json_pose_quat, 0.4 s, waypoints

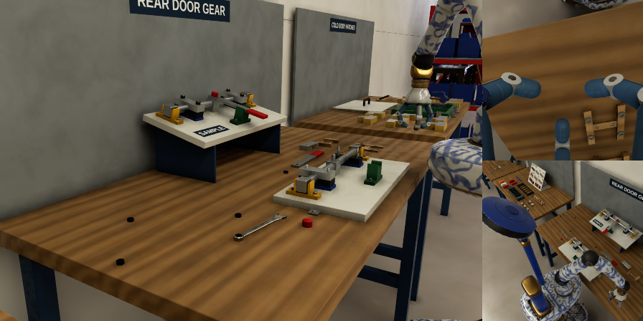R 331 -321 85, 0 3 -100, 67 74 3, 52, tips 0 -34 134, 29 17 135, -30 17 136. Base. Camera 87 1317 376, 50 -82 -26, -85 -52 0
{"arm": {"position": [0.331, -0.321, 0.085], "rotation": [0.006, -0.361, -0.932, -0.016], "gripper": 0.052, "thumb": [0.000, -0.034, 0.134], "index": [0.029, 0.017, 0.135], "middle": [-0.030, 0.017, 0.136]}, "base": [0.000, 0.000, 0.000]}

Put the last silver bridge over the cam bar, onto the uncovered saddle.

{"arm": {"position": [0.417, -0.268, 0.076], "rotation": [0.004, -0.635, -0.773, -0.013], "gripper": 0.053, "index": [0.030, 0.017, 0.136]}}
